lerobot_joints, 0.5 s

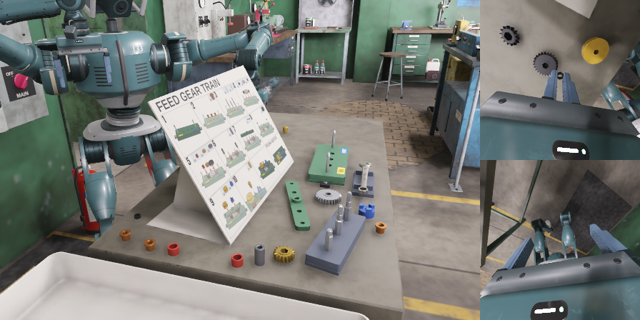R joints 129 40 -93 116 -54 97 -103, 328 -129 1084, 0 0 -100, 0 -100 0, 110. L joints 117 58 -120 101 -77 81 -2, 458 311 911, 0 0 -100, -65 -76 1, 12. Torso joints 315. Base. Camera 1454 -184 1274, -84 39 -39, 43 90 -2
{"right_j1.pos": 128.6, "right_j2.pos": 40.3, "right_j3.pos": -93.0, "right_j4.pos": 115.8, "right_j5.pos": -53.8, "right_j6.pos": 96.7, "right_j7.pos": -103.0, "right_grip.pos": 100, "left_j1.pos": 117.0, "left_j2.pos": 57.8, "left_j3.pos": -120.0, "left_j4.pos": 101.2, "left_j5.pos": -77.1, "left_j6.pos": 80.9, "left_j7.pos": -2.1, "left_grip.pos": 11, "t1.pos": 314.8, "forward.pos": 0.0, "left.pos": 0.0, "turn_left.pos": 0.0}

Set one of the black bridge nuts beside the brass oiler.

{"right_j1.pos": 128.6, "right_j2.pos": 40.3, "right_j3.pos": -93.1, "right_j4.pos": 115.9, "right_j5.pos": -53.9, "right_j6.pos": 96.7, "right_j7.pos": -103.0, "right_grip.pos": 100, "left_j1.pos": 113.7, "left_j2.pos": 61.0, "left_j3.pos": -121.3, "left_j4.pos": 81.4, "left_j5.pos": -77.2, "left_j6.pos": 82.0, "left_j7.pos": -13.1, "left_grip.pos": 0, "t1.pos": 315.4, "forward.pos": 0.1, "left.pos": -0.2, "turn_left.pos": 0.0}
